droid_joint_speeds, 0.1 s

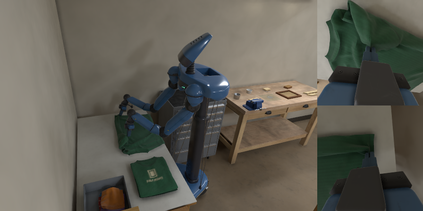R joints 36 26 81 7 -87 -38, 570 -533 33, 34 -10 -93, 4 -99 12, 2. L joints -32 29 91 -4 -112 41, 539 -50 96, 14 -1 -99, 20 -98 3, 4. Torso joints 649. Base. Camera 685 1443 1206, -24 -85 -48, -97 25 3

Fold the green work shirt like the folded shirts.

[0.00, 0.00, 0.00, 0.00, 0.00, 0.00, 0.97, -0.12, -0.24, 0.40, -0.09, -0.05, -0.01, 0.95, 0.000, 0.000, 0.000, 0.00]
